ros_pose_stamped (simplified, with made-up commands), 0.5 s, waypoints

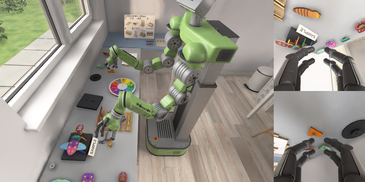R 600 -302 88, 31 -43 -85, 81 58 1, 25, tips 18 -20 147, 18 20 147, -18 20 146, -18 -20 146. L 529 457 155, 50 39 -77, -61 79 0, 25, tips 18 21 146, 18 -21 147, -18 -20 147, -18 20 147. Base. Camera 355 803 840, -1 -72 -70, -100 0 2
right_pose: {position: {x: 0.5998, y: -0.3020, z: 0.0884}, orientation: {x: 0.442, y: 0.855, z: -0.123, w: 0.244}}
right_gripper: {position: 0.0248}
right_thumb: {thumb_x: 0.0183, thumb_y: -0.0203, thumb_z: 0.1465}
right_index: {index_x: 0.0184, index_y: 0.0204, index_z: 0.1467}
right_middle: {middle_x: -0.0184, middle_y: 0.0202, middle_z: 0.1464}
right_ring: {ring_x: -0.0184, ring_y: -0.0202, ring_z: 0.1464}
left_pose: {position: {x: 0.5289, y: 0.4567, z: 0.1545}, orientation: {x: -0.305, y: 0.889, z: 0.112, w: 0.322}}
left_gripper: {position: 0.0254}
left_thumb: {thumb_x: 0.0183, thumb_y: 0.0206, thumb_z: 0.1464}
left_index: {index_x: 0.0184, index_y: -0.0208, index_z: 0.1468}
left_middle: {middle_x: -0.0184, middle_y: -0.0202, middle_z: 0.1467}
left_ring: {ring_x: -0.0184, ring_y: 0.0200, ring_z: 0.1467}
base: {forward: 0.0000, left: 0.0000, turn_left: 0.000}

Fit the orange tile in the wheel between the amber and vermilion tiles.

right_pose: {position: {x: 0.6091, y: -0.3458, z: 0.0868}, orientation: {x: 0.429, y: 0.860, z: -0.123, w: 0.248}}
right_gripper: {position: 0.0254}
right_thumb: {thumb_x: 0.0183, thumb_y: -0.0212, thumb_z: 0.1466}
right_index: {index_x: 0.0184, index_y: 0.0206, index_z: 0.1468}
right_middle: {middle_x: -0.0184, middle_y: 0.0200, middle_z: 0.1463}
right_ring: {ring_x: -0.0184, ring_y: -0.0200, ring_z: 0.1464}
left_pose: {position: {x: 0.5289, y: 0.4566, z: 0.1546}, orientation: {x: -0.305, y: 0.889, z: 0.112, w: 0.322}}
left_gripper: {position: 0.0256}
left_thumb: {thumb_x: 0.0183, thumb_y: 0.0208, thumb_z: 0.1464}
left_index: {index_x: 0.0184, index_y: -0.0211, index_z: 0.1469}
left_middle: {middle_x: -0.0184, middle_y: -0.0206, middle_z: 0.1469}
left_ring: {ring_x: -0.0184, ring_y: 0.0203, ring_z: 0.1468}
base: {forward: -0.0001, left: 0.0002, turn_left: 0.000}
